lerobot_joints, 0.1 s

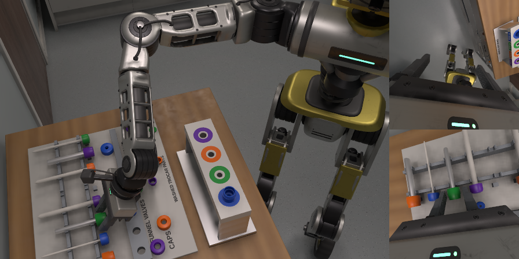R joints 98 57 -122 87 -120 63 -85, 538 -442 38, 34 -41 -85, -77 -64 0, 39. L joints 151 40 -109 108 140 -99 64, 307 149 382, 0 0 -100, 0 -100 0, 110. Torso joints 420. Base. Camera 848 -81 910, -57 -23 -79, -37 93 0
{"right_j1.pos": 97.8, "right_j2.pos": 56.6, "right_j3.pos": -122.4, "right_j4.pos": 87.2, "right_j5.pos": -119.9, "right_j6.pos": 62.5, "right_j7.pos": -85.2, "right_grip.pos": 35, "left_j1.pos": 151.4, "left_j2.pos": 39.6, "left_j3.pos": -108.9, "left_j4.pos": 107.6, "left_j5.pos": 140.1, "left_j6.pos": -98.7, "left_j7.pos": 63.9, "left_grip.pos": 100, "t1.pos": 419.5, "forward.pos": 0.0, "left.pos": 0.0, "turn_left.pos": 0.0}

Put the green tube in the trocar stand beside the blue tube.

{"right_j1.pos": 97.2, "right_j2.pos": 56.6, "right_j3.pos": -122.0, "right_j4.pos": 87.1, "right_j5.pos": -120.3, "right_j6.pos": 62.4, "right_j7.pos": -85.0, "right_grip.pos": 35, "left_j1.pos": 151.3, "left_j2.pos": 39.7, "left_j3.pos": -109.0, "left_j4.pos": 107.8, "left_j5.pos": 140.0, "left_j6.pos": -98.6, "left_j7.pos": 63.9, "left_grip.pos": 100, "t1.pos": 419.9, "forward.pos": -0.2, "left.pos": 0.0, "turn_left.pos": 0.0}
